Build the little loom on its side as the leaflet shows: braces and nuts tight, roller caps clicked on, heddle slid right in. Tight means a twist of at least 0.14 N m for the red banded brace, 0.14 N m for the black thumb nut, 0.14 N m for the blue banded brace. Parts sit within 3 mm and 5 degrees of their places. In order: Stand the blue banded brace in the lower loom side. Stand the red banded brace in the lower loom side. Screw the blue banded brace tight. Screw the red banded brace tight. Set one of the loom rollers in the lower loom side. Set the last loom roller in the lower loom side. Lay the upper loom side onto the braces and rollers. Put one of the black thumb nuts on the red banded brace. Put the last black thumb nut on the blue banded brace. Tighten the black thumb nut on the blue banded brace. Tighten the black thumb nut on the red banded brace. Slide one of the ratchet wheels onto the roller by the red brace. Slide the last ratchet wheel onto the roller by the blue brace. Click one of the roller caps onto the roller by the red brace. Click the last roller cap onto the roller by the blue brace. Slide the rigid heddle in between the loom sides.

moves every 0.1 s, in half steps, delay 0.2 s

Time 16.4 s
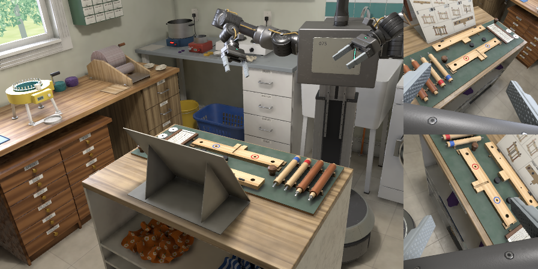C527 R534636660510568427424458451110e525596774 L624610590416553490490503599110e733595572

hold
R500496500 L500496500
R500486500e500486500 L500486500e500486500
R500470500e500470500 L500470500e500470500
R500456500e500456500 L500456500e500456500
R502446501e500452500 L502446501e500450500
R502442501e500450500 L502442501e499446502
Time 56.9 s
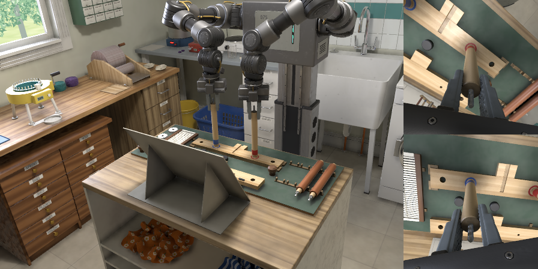C527 R504656609500600500596500473023e471565656 L542656581500600500598500479023e592548572

hold
hold
hold
hold
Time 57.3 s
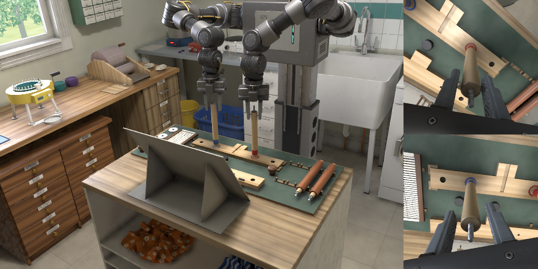C527 R504656609500600500596500473050e471565656 L542656581500600500598500479039e592548572

hold
R500500500500492500500 L500500500500494500500
R500500500500454500500 L500500500500456500500
R500500500500410500500 L500500500500412500500
R500498500500384500500e508476499 L500500500500384500500
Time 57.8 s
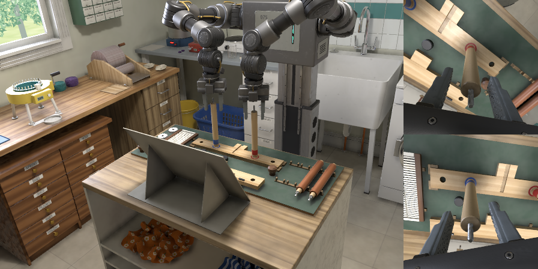C527 R504656609500600500597500474052e471565656 L542656581500600500598500480052e592548572

R500498500500378500500 L500498500500378500500
R502498501500378500500 L502500501500380500500
R502500501500378500500e512476497 L502500501500380500500
R499500502500378500500 L500500500500378500500
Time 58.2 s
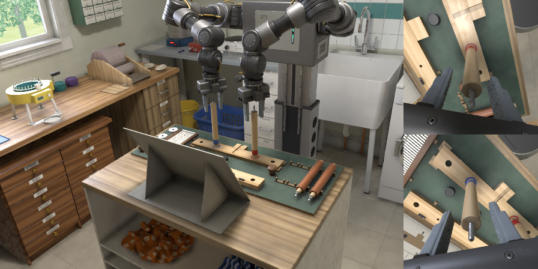C527 R504656609500600500591500541052e473562655 L542656581500600500589500546052e593552569

R499500502500378500500 L500500500498378499500e504518491
R500500500500376500500 L500500500500378500500
R500500500500378500500e517474497 L500500500500380500500
R500498500500378500500 L500500500500380500500
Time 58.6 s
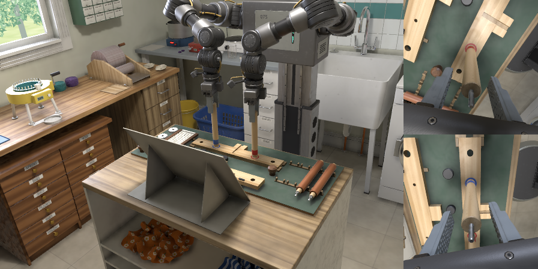C527 R504656609500600500531500595052e475557655 L542656581500600500526500596052e594557566

R500498500500378500500 L501500498498380499500
R500498500500378500500 L500498500500380500500e502516494
R500500500500378500500 L502500501500378500500
R500500500498378499500e506492499 L499500502500378500500e500502500
